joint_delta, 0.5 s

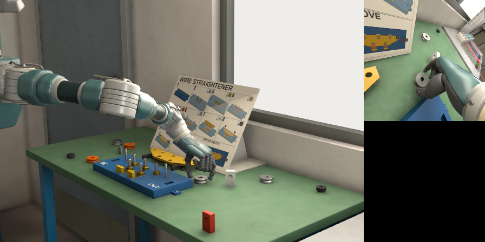R joints 83 78 -104 101 46 -73 100, 489 -484 23, -1 0 -100, 44 -90 -1, 34, tips 15 13 125, 15 80 125, 6 43 75, -10 40 66, -21 39 59. Torso joints 667. Base. Camera -767 -1571 602, 71 66 -23, 68 -74 -2

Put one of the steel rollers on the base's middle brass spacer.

R490496497496493509510477t500509499i500490499m500500499r500500499l500500500
